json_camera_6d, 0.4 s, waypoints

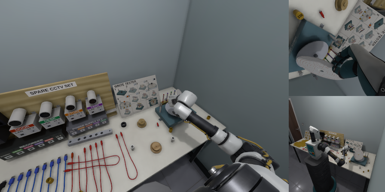R 237 43 741, 53 -6 84, -81 23 53, 0, tips 15 41 124, 23 52 125, 6 53 126, -10 43 56, -22 42 51. Base. Camera 738, 0 -78 -62
{"arm": {"position": [0.237, 0.043, 0.741], "rotation": [0.228, 0.971, -0.073, -0.814, 0.231, 0.533], "gripper": 0.000, "thumb": [0.015, 0.041, 0.124], "index": [0.023, 0.052, 0.125], "middle": [0.006, 0.053, 0.126], "ring": [-0.010, 0.043, 0.056], "little": [-0.022, 0.042, 0.051]}, "base": [0.000, 0.000, 0.000]}

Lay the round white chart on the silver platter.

{"arm": {"position": [0.266, 0.065, 0.767], "rotation": [0.653, 0.757, -0.022, -0.625, 0.555, 0.550], "gripper": 0.000, "thumb": [0.016, 0.053, 0.119], "index": [0.022, 0.046, 0.123], "middle": [0.006, 0.047, 0.123], "ring": [-0.010, 0.043, 0.056], "little": [-0.022, 0.042, 0.051]}, "base": [0.000, 0.000, 0.000]}
